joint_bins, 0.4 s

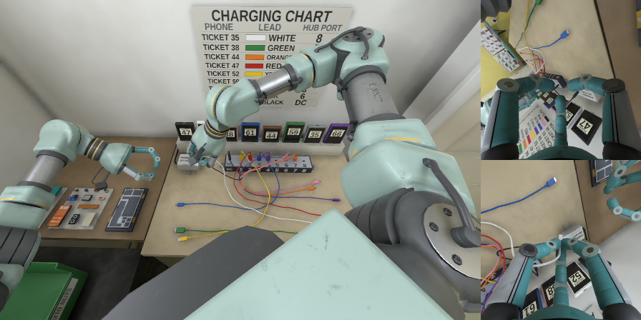R joints 102 47 -111 126 89 -65 99, 475 -142 150, 32 29 -90, 94 2 34, 0, tips 0 -8 147, 6 4 147, -7 4 147. L joints 65 11 -54 52 142 -119 -47, 533 -8 113, -43 -64 -64, 36 53 -77, 23, tips 0 20 133, 17 -9 132, -17 -10 132. Torso joints 488. Base. Head -33 50. Camera 93 -43 599, 54 -35 -77, -54 -84 0

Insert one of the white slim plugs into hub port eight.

153 164 111 138 163 99 161 6 128 130 127 126 127 126 130 127 126 124 146 113 196 100 143 165 42 128 128 128 128 128 128 128 128 128 128 128 128 128 128 128
